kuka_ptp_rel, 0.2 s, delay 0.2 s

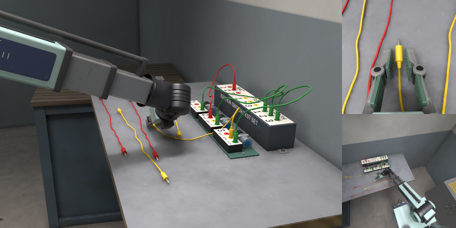R joints -13 67 89 86 59 -73 74, 598 316 19, -10 81 -57, 99 12 0, 19. Torso joints 704. Base. Camera 343 -805 478, 25 90 -35, 96 -27 0

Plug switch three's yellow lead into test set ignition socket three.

GRIP(0.0)
